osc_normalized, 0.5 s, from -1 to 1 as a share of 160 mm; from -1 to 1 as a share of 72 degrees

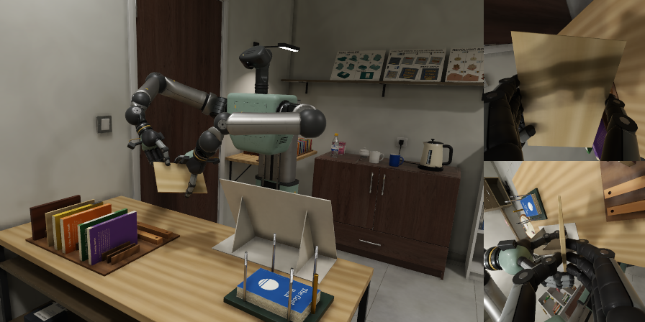R 572 -44 304, -12 67 -73, -9 -74 -66, 0, tips 0 -10 144, 23 9 146, 0 8 147, -23 8 146. L 529 15 252, -10 -70 -70, 31 65 -69, 125, tips 0 72 146, 23 -69 146, 0 -70 147, -23 -69 146. Base. Camera 1349 1002 592, -74 -64 -21, -66 75 4

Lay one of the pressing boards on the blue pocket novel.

[0.003, -0.012, 0.010, 0.000, 0.000, 0.000, 0.84, 0.000, -0.074, 0.020, 0.000, 0.063, 0.012, 0.000, 0.069, 0.014, 0.000, 0.067, 0.016, 0.002, 0.011, -0.007, 0.000, 0.000, 0.000, -0.75, 0.000, 0.000, 0.000, 0.000, 0.000, 0.000, 0.000, 0.000, 0.000, 0.000, 0.000, 0.000, 0.000, 0.000, 0.000]
